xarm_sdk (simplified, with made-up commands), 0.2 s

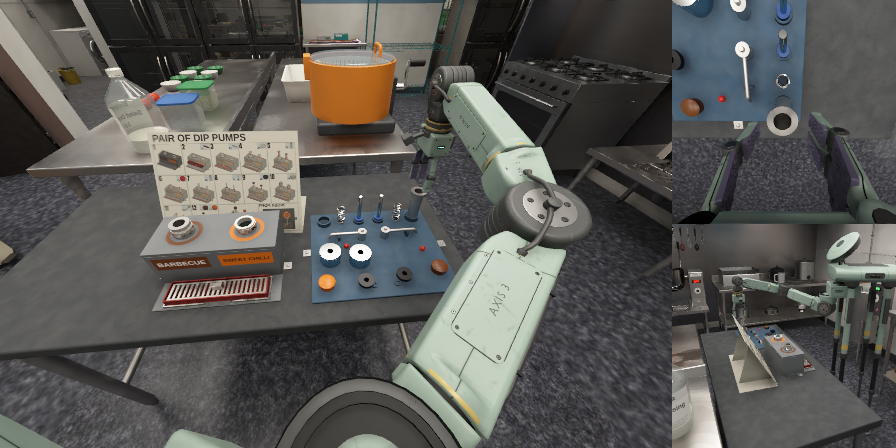R 867 -37 954, 0 0 -100, 92 39 0, 61. Base. Camera 235 25 1334, 69 22 -69, 30 -95 0
arm.set_servo_cartesian([867.3, -37.0, 954.2, -179.9, -0.3, 113.0])
arm.set_gripper_position(430)
base.move(0.0, 0.0, 0.0)

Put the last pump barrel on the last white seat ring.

arm.set_servo_cartesian([867.0, -36.1, 948.2, -180.1, -0.1, 113.1])
